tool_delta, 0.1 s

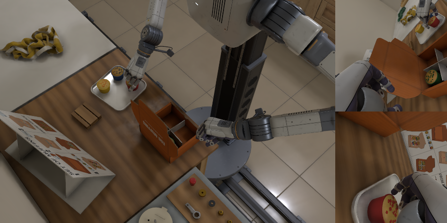R -155 1344 995, -41 91 1, -18 -7 -98, 48, tips 15 4 124, 15 89 125, 6 43 74, -10 40 66, -21 39 60. L 118 1163 616, -44 89 -15, 80 31 -52, 13, tips 15 -27 124, 15 -67 126, 6 -43 74, -10 -40 66, -21 -39 60. Base. Camera 2164, 0 85 53, 100 0 0

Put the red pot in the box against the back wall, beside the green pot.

R500500500500500500498t500503500i500496500m500500500r500499500l500500499 L500500500500500500496t500498499i500505499m500500500r500499500l500500500 B500500500
